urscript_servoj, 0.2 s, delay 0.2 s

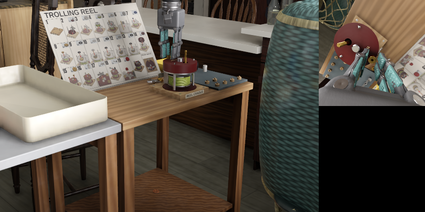R joints 138 34 52 114 -57 -70 -43, 638 -101 131, 1 0 -100, 97 24 1, 27. Torso joints 438. Camera -363 1101 473, 62 -71 -33, -75 -66 1
servoj([2.4108, 0.5900, 0.9021, 1.9973, -0.9905, -1.2240, -0.7437])
rq_move(194)
set_torso([0.438])

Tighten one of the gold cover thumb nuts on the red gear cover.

servoj([2.3097, 0.6454, 1.0347, 1.9948, -1.0677, -1.3183, -1.4996])
rq_move(235)
set_torso([0.437])
